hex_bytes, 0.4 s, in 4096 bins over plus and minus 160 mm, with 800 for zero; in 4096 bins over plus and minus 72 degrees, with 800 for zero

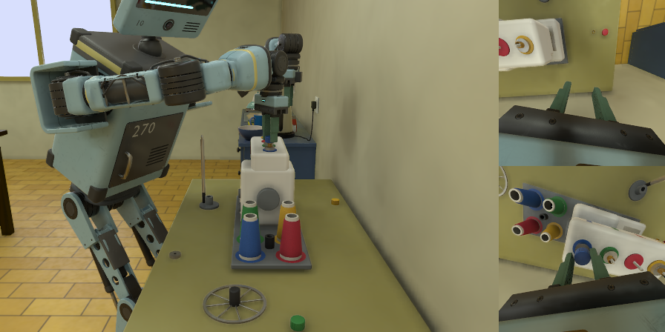R 61 231 1148, 0 100 0, -48 0 88, 30. L 142 171 1465, 0 100 0, 29 0 96, 40. Base. Camera 517, 0 27 96, 100 0 0

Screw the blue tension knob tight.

80B8038048077F7835FEE800800800800800800A20800800800
